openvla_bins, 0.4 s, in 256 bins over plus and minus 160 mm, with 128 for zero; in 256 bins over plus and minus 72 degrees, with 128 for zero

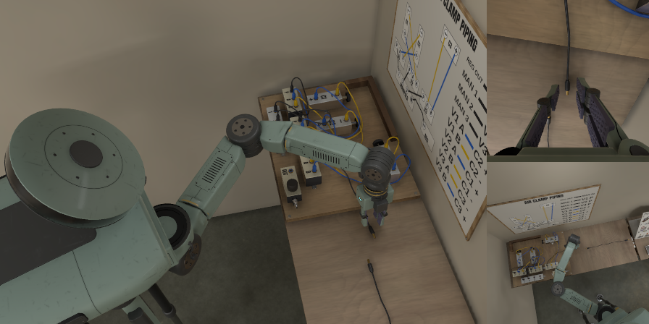R 367 161 1416, 13 63 77, 95 -29 7, 30. Base. Camera 1326, -12 -59 -80

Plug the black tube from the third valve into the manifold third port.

131 143 154 128 129 130 40 128 128 128
